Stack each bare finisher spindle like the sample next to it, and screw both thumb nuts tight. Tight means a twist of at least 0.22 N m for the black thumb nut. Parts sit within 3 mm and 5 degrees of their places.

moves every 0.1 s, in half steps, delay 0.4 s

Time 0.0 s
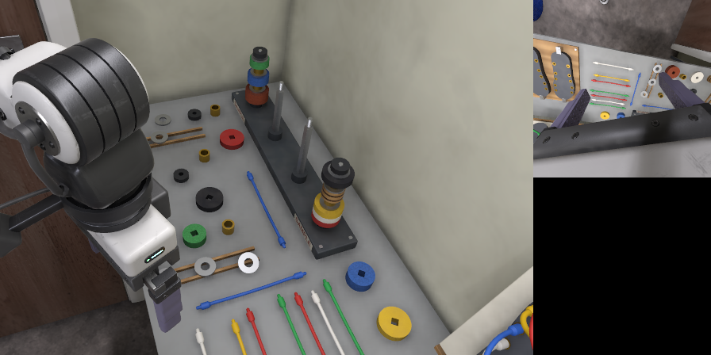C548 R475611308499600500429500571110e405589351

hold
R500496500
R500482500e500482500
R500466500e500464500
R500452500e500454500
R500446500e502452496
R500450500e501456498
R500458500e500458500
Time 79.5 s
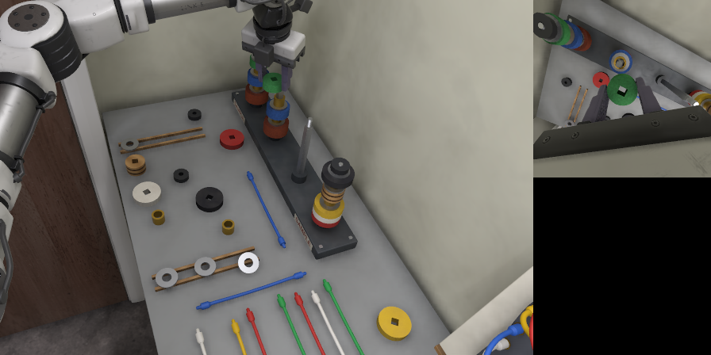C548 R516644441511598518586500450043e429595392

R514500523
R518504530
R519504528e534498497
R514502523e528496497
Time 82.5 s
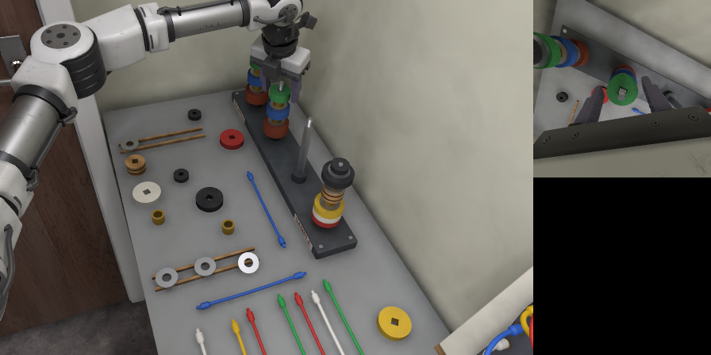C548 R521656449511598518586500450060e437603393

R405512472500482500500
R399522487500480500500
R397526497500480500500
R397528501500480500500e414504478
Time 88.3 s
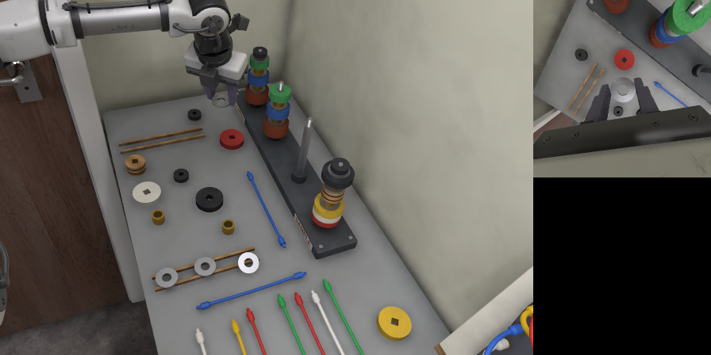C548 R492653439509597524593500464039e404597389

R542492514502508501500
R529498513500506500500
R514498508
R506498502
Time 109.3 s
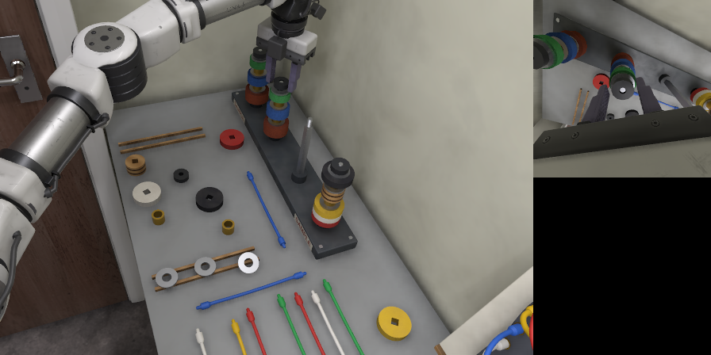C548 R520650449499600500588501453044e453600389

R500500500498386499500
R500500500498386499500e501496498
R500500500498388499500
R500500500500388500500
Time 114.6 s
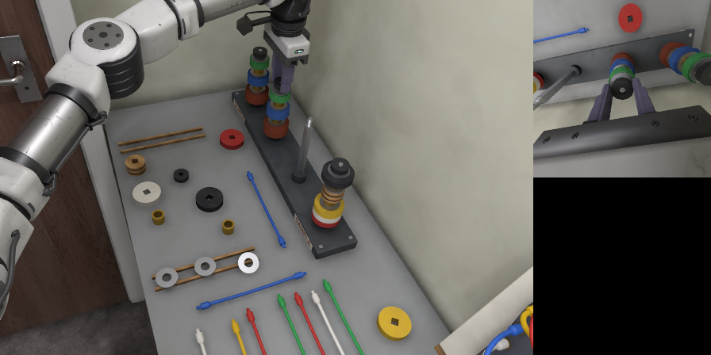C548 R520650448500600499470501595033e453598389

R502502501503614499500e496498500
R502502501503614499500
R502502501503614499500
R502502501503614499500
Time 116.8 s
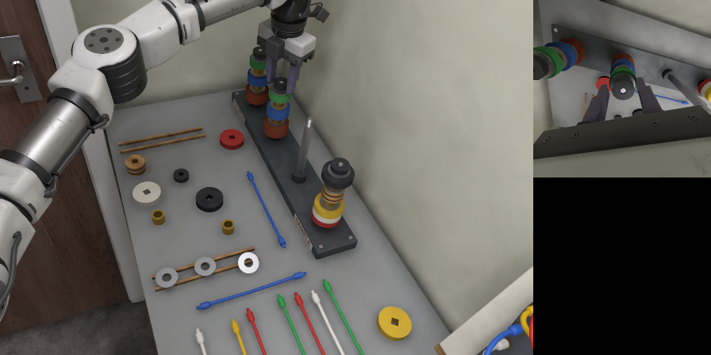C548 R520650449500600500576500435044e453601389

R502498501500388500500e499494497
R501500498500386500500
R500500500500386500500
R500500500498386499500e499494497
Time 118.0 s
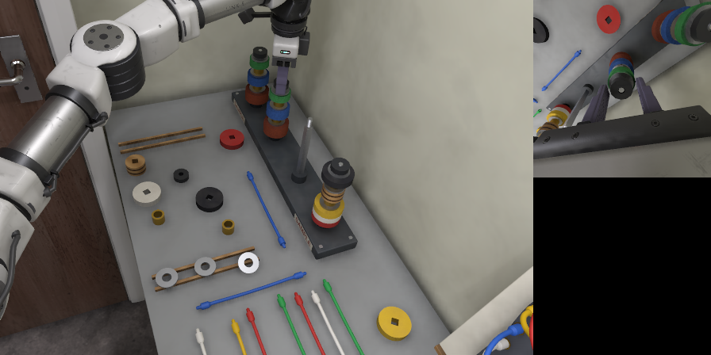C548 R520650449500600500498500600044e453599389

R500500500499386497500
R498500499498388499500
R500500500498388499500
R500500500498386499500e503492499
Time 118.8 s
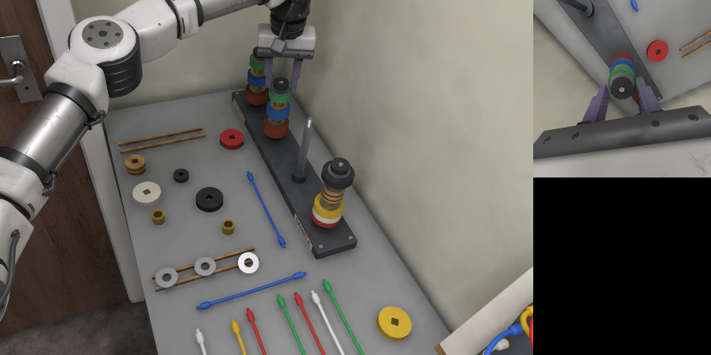C548 R520650449500600500401500490044e452598389

R500498500500388500500
R500498500501388498500
R500500500501386498500e500490500
R500500500498410499500
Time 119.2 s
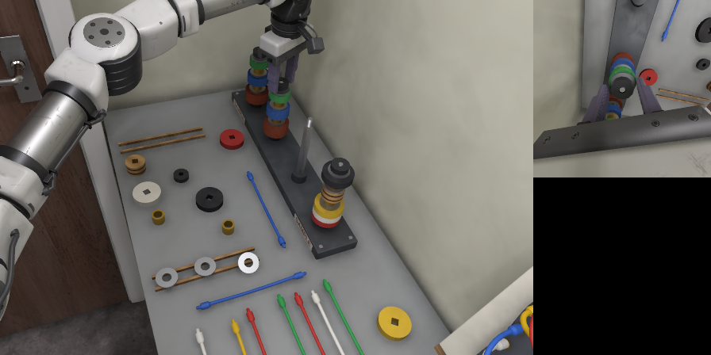C548 R520650449500600500441500419044e453596388

R502498501500456500500
R500502500500488500500
hold
R499500502500502500479
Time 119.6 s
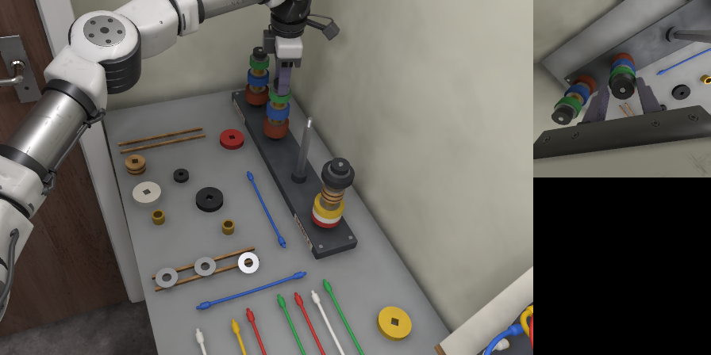C548 R520650449500600501520501402044e453595388

hold
R500500500500500500500
hold
hold
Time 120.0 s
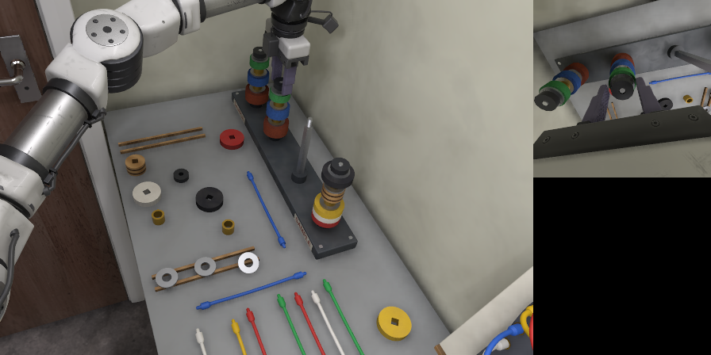C548 R520650449500600500539500408044e453595388

hold
R499500502500524500500
R499500502500570500500
R499500502502602501500
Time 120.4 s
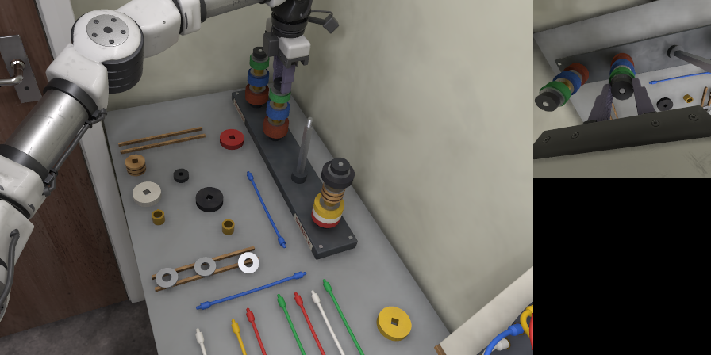C548 R521650449500600500538500408032e454595388

R499500502502612501500e497500501
R499500502502614501500
R499500502502614501500
R498500504502614501500e496504500
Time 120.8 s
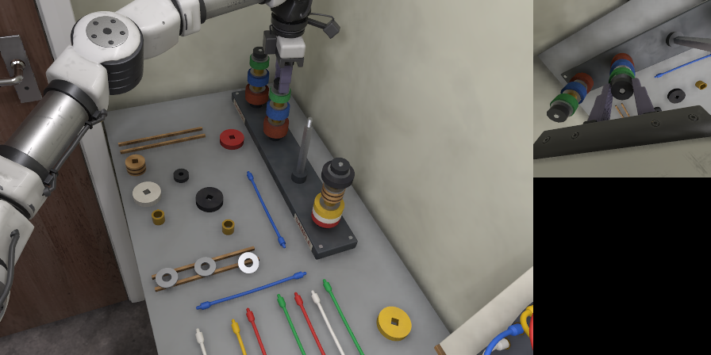C548 R521650448500600500507500400032e454595388

R498500504502616501500
R498500504503616499500
R498500504503614499500e495500502
R500500504503614499500
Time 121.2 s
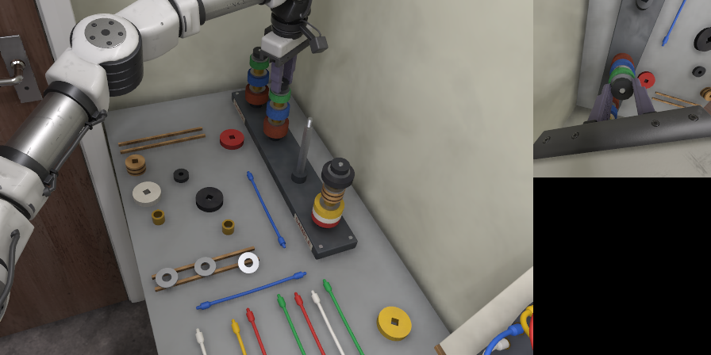C548 R521650448500600500432500427032e453596388

R500500504503614499500
R500500504503614499500e499500502
R500500504503616499500
R500500504503616499500
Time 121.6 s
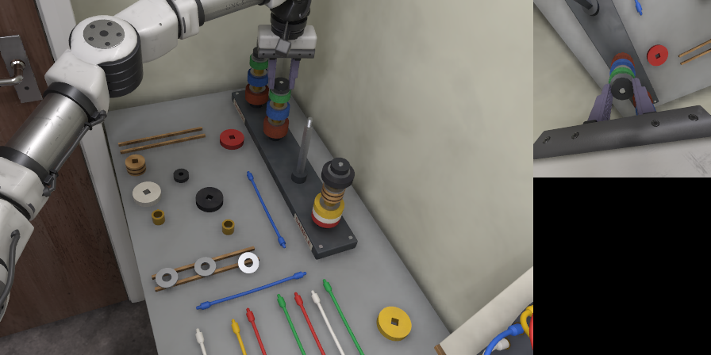C548 R520650448500600500400500501032e453597389

R500500504503614499500
R501500503502614501500e503502499
R503500503504614500500
R503500503504616500500
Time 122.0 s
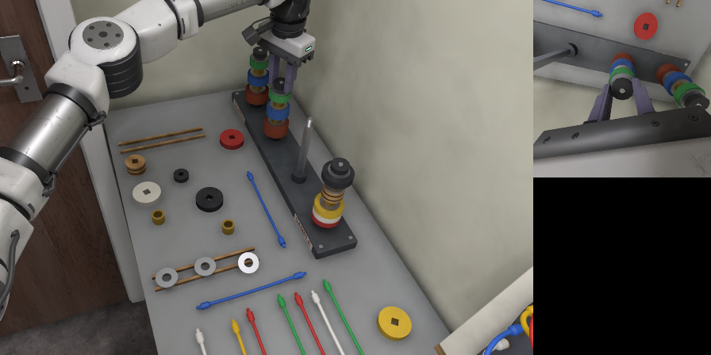C548 R520650448500600499434501575032e453598389

R501502503503614499500e499502502
R501502503503614499500
R502502501503614499500
R502502501503614499500e497498501
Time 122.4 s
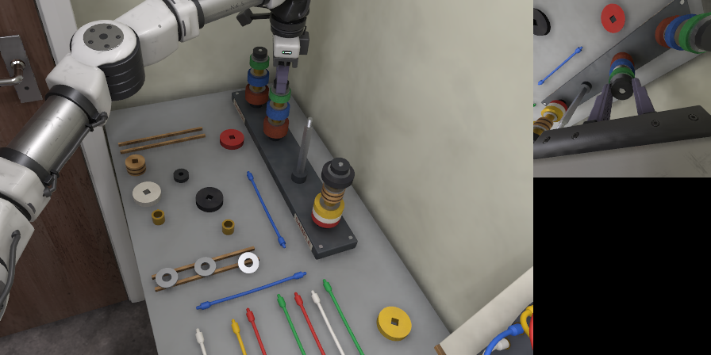C548 R520650448500600499511501599032e453599389

R502502501502614501500
R502502501502614501500
R500502500502614501500
R500502500502614501500e497502503
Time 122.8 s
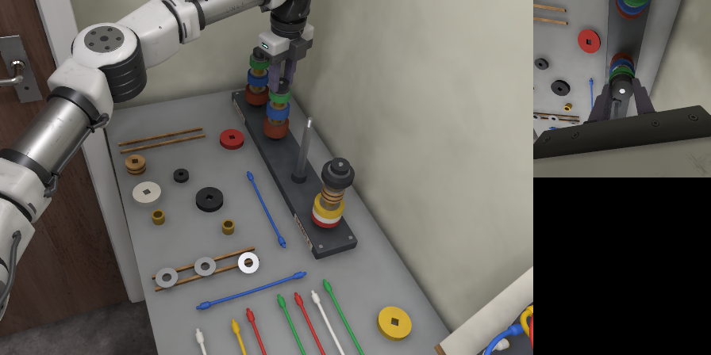C548 R520650449500600499581501559032e453600389

R500502500500614500500
R500502500500588500500
R500502500502544501500
hold
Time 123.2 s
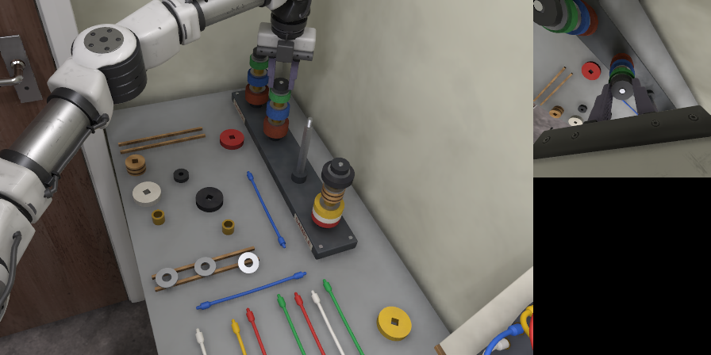C548 R520650449500600500598500480032e453601389

R498500499500502500500
hold
hold
R500500500499498502512
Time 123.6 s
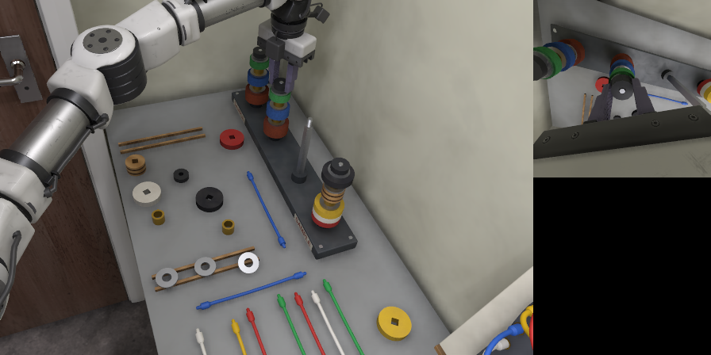C548 R521650449500600500576500435032e453601389

hold
hold
hold
R500500500
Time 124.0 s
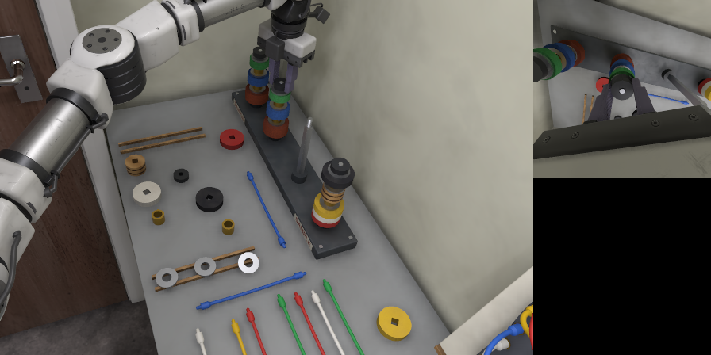C548 R521650449500600500575500434032e452601389

R500500500
R500500500500476500500e496494498
R500500500500432500500
R500500500500398500500
R500502500499388497500e497496501
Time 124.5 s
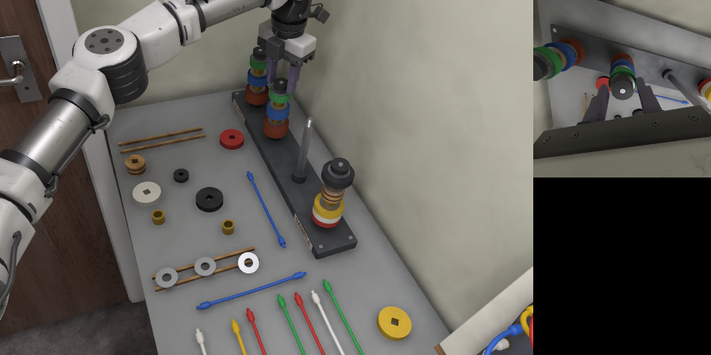C548 R520650449500600500576500435044e453601389

R500500500501388498500
R498498499500386500500
R500498500498386499500e503496499
R500502500498386499500
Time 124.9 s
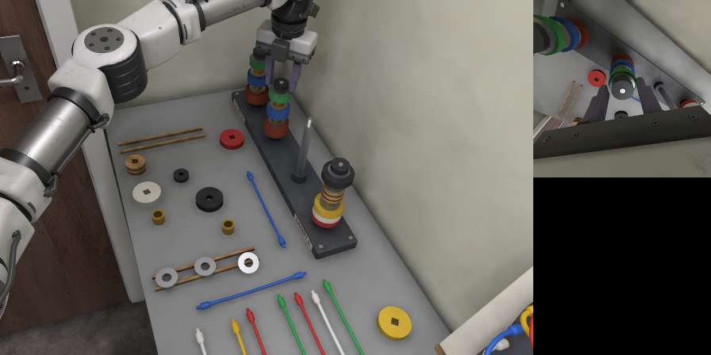C548 R520650449499600500596501472044e453601389

R500500500498386499500
R500500500498386499500e501494498
R500500500500386500500
R500498500500388500500
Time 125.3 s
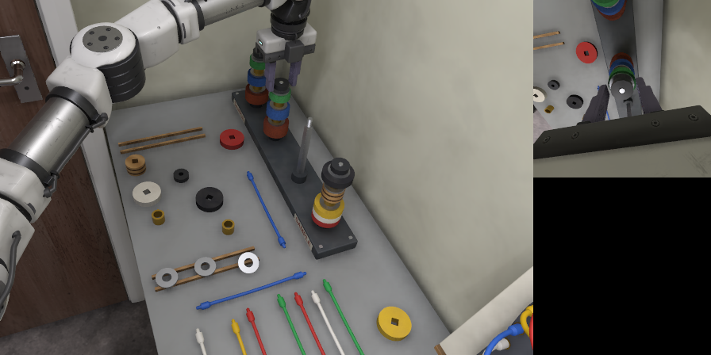C548 R520650449500600500586500552044e453600389

R500500500498388499500
R499502502498386499500e501496498
R500500500500386500500
R500498500500386500500
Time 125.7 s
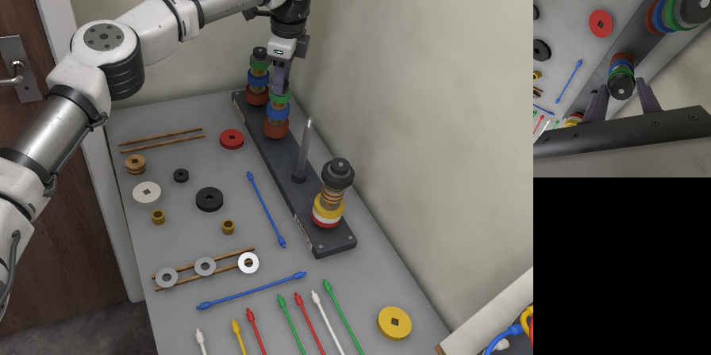C548 R520650449500600500519500598044e453599389

R501500498498386499500e499494497
R500502500498386499500
R500500500500388500500
R500500500501388498500e497492501
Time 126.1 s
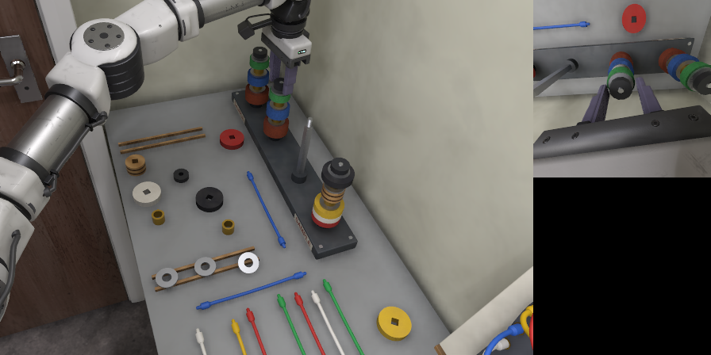C548 R520650449500600500441500581044e453598389

R500500500499386497500
R500498500499386497500
R500500500498386499500e503494497
R500500500498386499500
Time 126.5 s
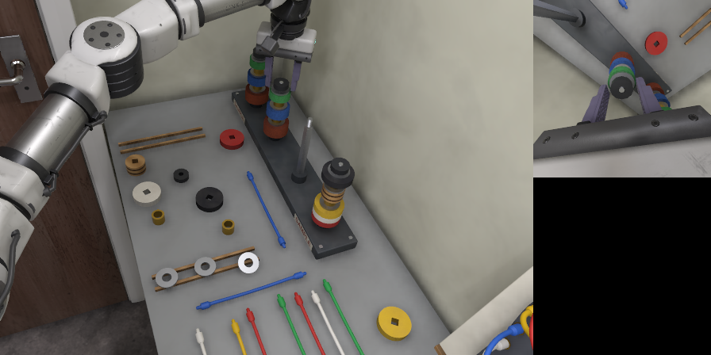C548 R520650449500600500401500511044e453598389

R500500500498388499500
R500500500498388499500
R500500500500386500500e503494499
R500500500500386500500
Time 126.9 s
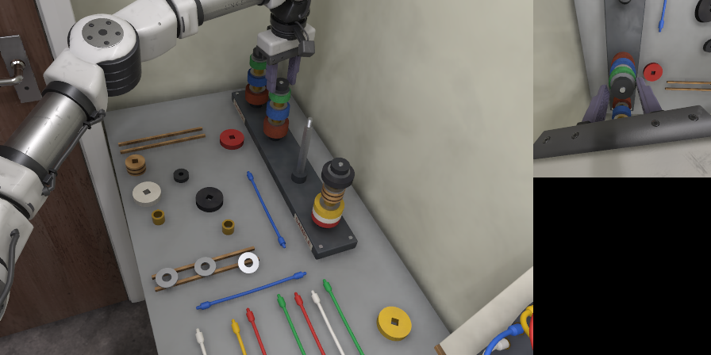C548 R520650449500600501425501434044e453596388

R500500500500412500500
R500500500500456500500
hold
hold
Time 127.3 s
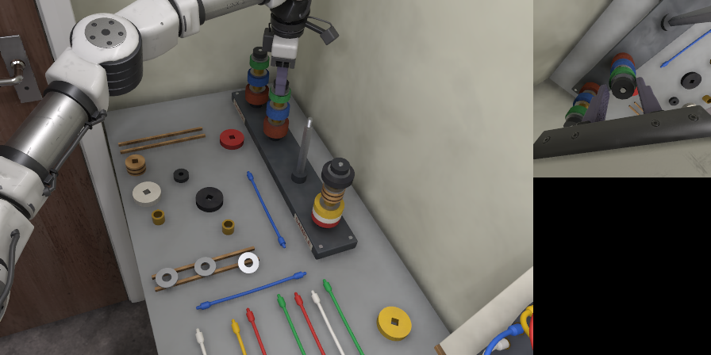C548 R520650449500600500499500400044e453596388

R500500500500500500479
hold
hold
hold
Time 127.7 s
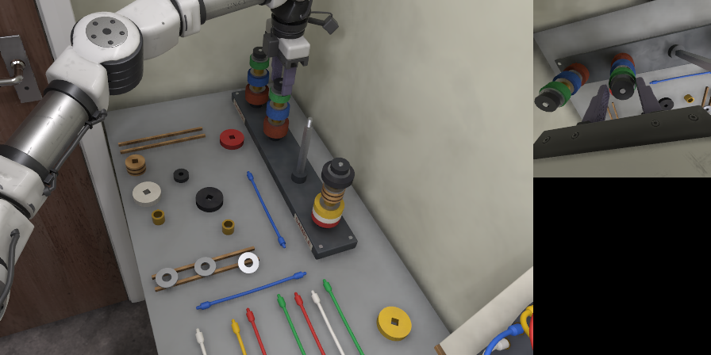C548 R520650449499600501538501408044e453596388

hold
hold
R499500502500526500500e499494497
R499500502500570500500
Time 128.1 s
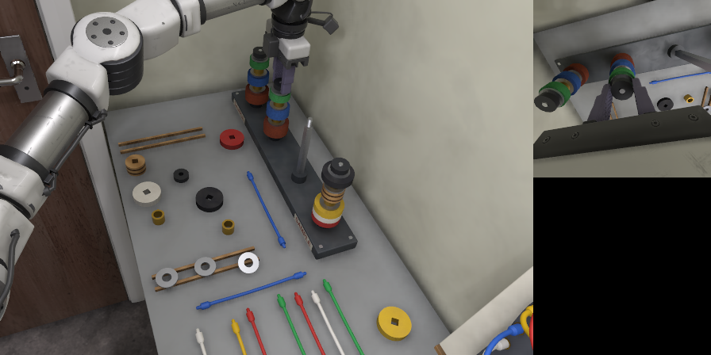C548 R521650448499600500538501408033e454596388

R499500502500600500500
R499500502502612501500e495504502
R499500502502614501500
R499500502502614501500
R498500504502614501500e498500499
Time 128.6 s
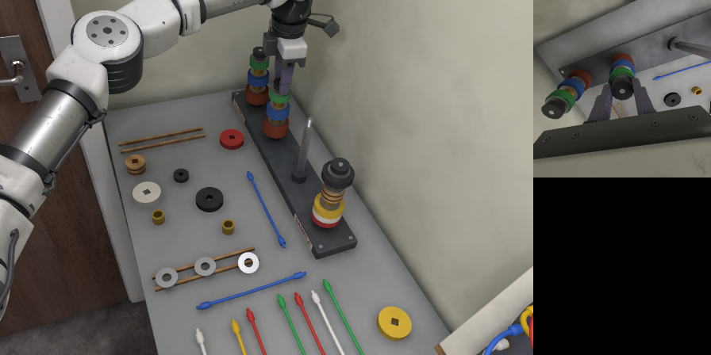C548 R521650448500600500516500401032e454595388

R498500504502614501500
R498500504503614499500
R500500504503614499500
R500500504503614499500e497502501
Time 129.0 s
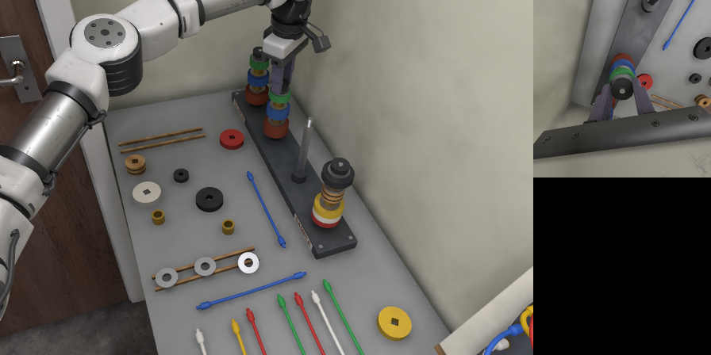C548 R521650448500600500439500421032e453597389

R501500503503614499500
R501500503502614501500
R500500500502614501500e500502500
R499500502502614501500
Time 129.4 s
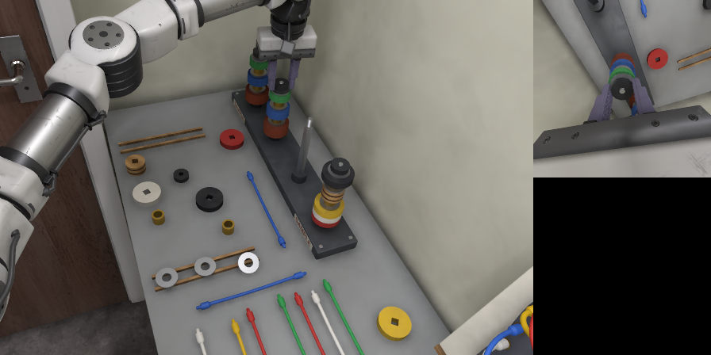C548 R520651448500600500400500492032e453598389

R499500502502614501500
R499500502502614501490e498502499
R499500502504614502500
R499500502504614502500
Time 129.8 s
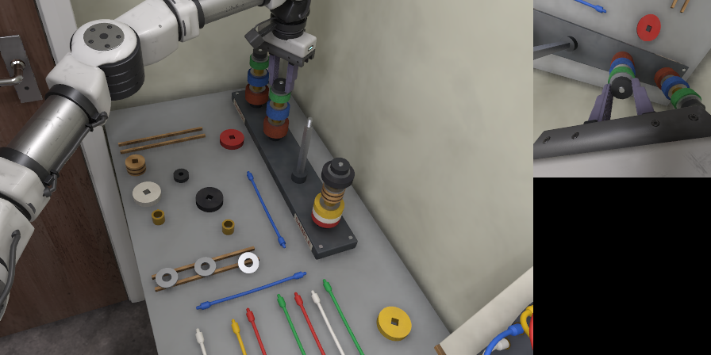C548 R521651449501600500427501568031e453599389

R499500502504614500500e497500503
R499500502504614500500
R498500504504614500500
R498500504504614500500e495496502
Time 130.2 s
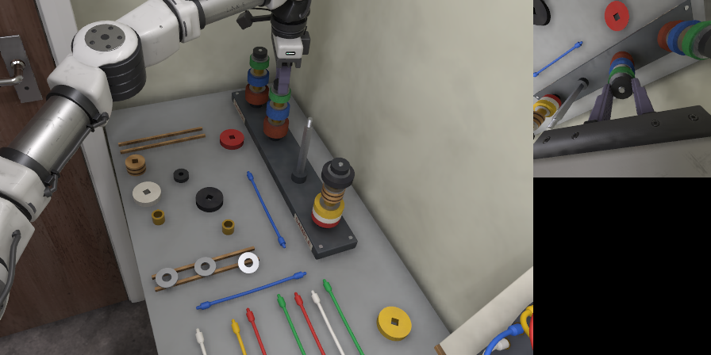C548 R521651448500600499501501600031e453599389

R498500504504614500500
R498500504504612500500
R500500504503612499500
R500500504503614499500e496498500
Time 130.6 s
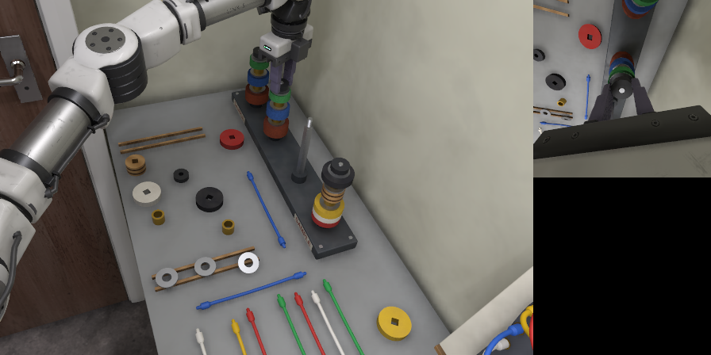C548 R521651448500600499575501566031e454601389

R500500504503614499500
R500500504503590499500
R500500504503546499500
hold
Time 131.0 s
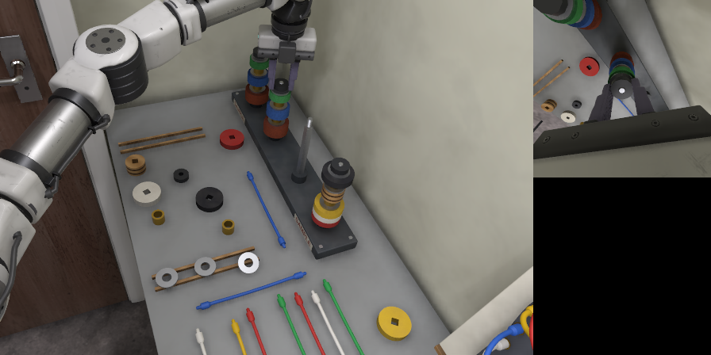C548 R520651448499600499599501490031e454601389

hold
R501500503503498499513
hold
hold
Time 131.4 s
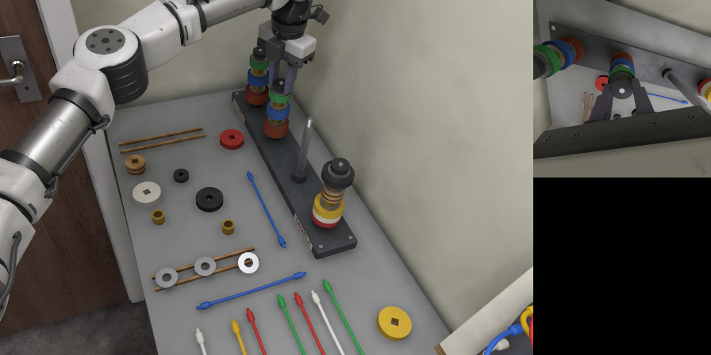C548 R520651448499600499575501434031e454601389

hold
R501500503501500498500
hold
R502500501501492498500
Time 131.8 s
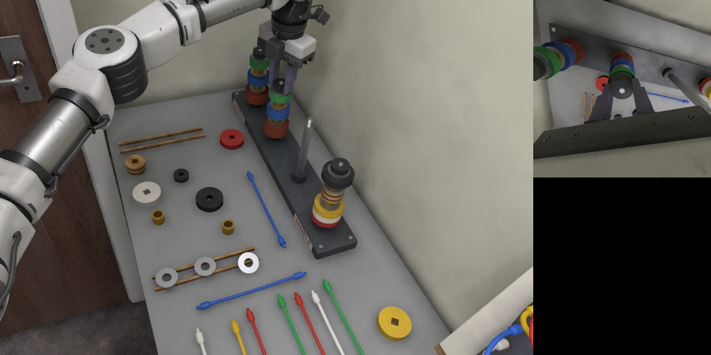C548 R520651448499600500575501434032e453601389

R501500498500458500500
R500500500500422500500e501492498
R500500500498402499500
R500500500498398499500
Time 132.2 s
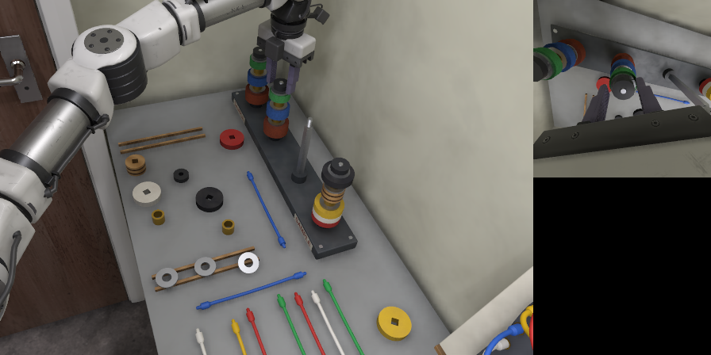C548 R520651449500600500575500434044e453601389

R501500498500398500500
R500500500500398500500e498494499
R500500500500398500500
R500500500498398499500
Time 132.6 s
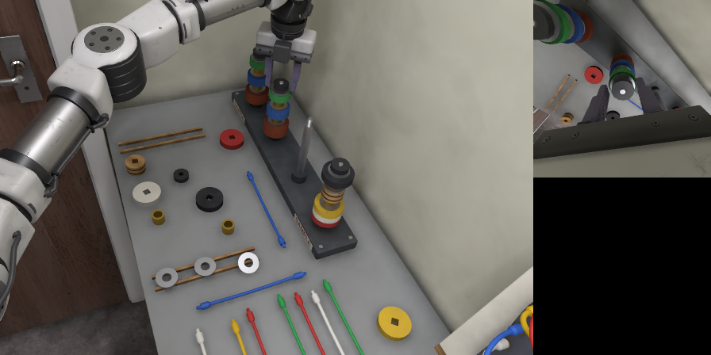C548 R520651449500600500599500485044e453600389

R500500500498398499500
R500500500500398500500e496494498
R500500500500398500500
R500500500500400500500
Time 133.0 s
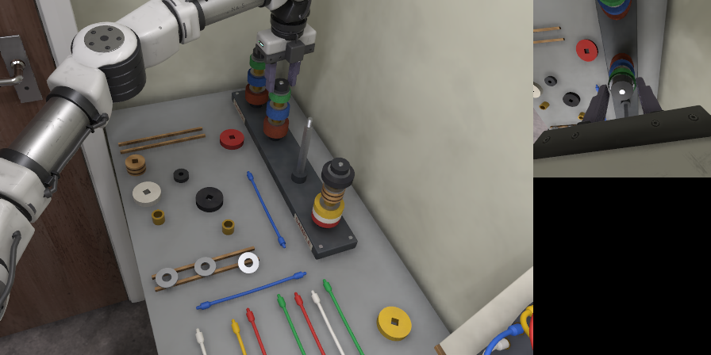C548 R520651449500600500583500556044e453600389

R500500500498398499500e499494497
R500500500498404499500
R500498500500440500500
R500500500500478500500
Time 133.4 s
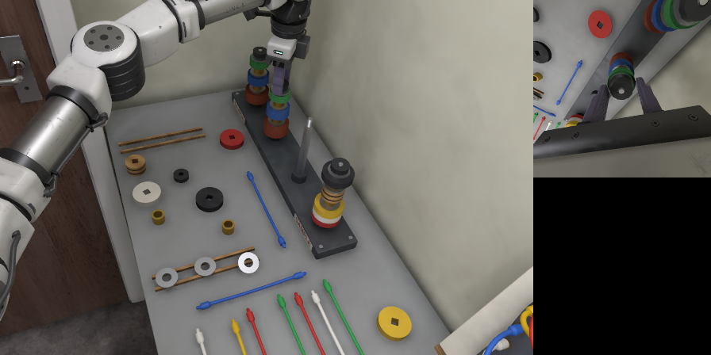C548 R520651449500600500522500597044e453599389

hold
R500500500500500500479
hold
hold
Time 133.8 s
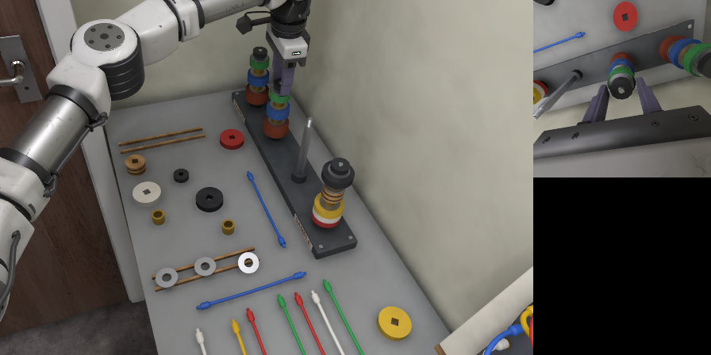C548 R520651449500600500469500595044e453599389

hold
hold
hold
R499500502500506500500
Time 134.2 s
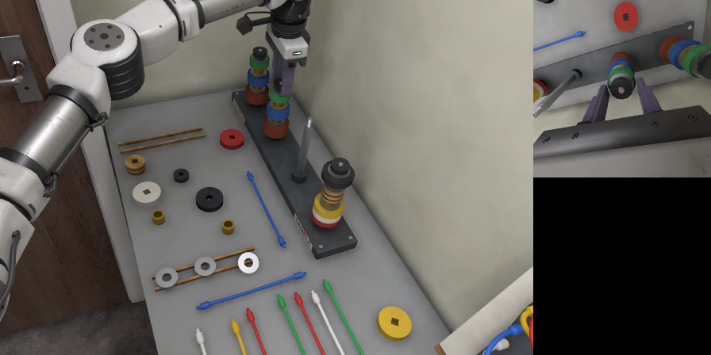C548 R520651449500600500468500595038e453599389

R499500502500540500500
R499500502502574501500
R499500502502592501500
R499500502502596501500e500498500
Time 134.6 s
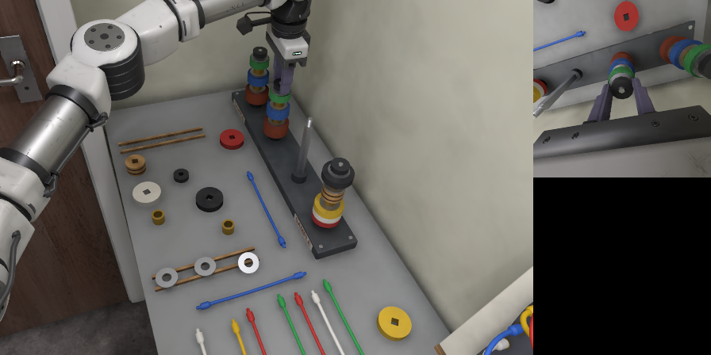C548 R520651448500600500469500595033e453599389

R499500502502596501500
R499500502503596499500
R499502502503596499500
R499500502502598501500e500498500
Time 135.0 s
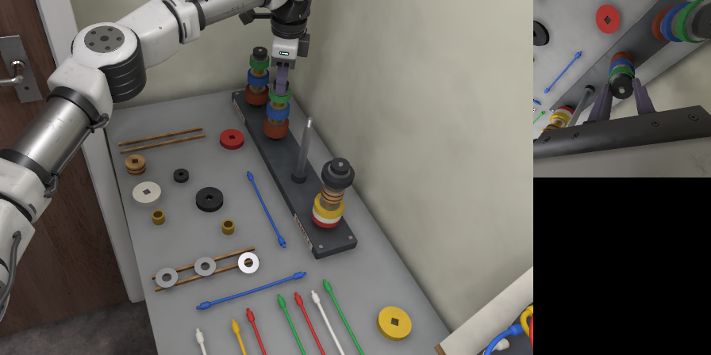C548 R521651448500600499521501598033e453600389

R501500503502602501500
R502500501502594501500
R503502499500562500500
R500502500500526500500
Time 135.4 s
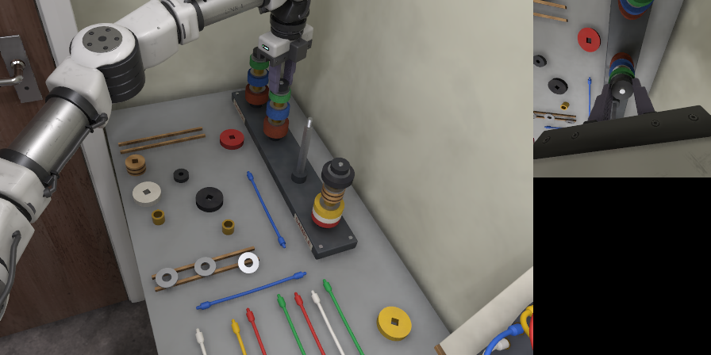C548 R520651449500600500577500563032e452600389

hold
hold
R500500500500548500500e498496499
R500500500500586500500
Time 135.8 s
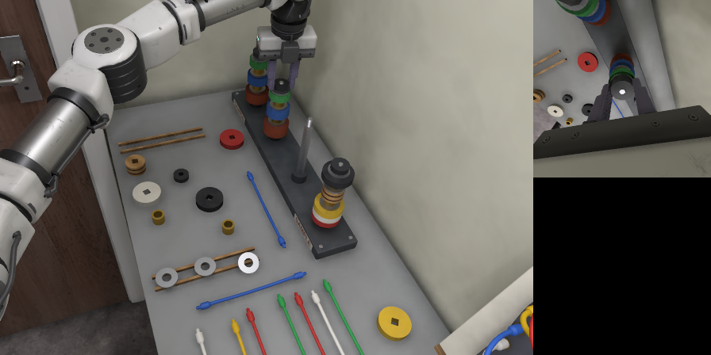C548 R520651449500600500599500516033e453601389

R500500500500566500500
hold
hold
R500500500500504500500
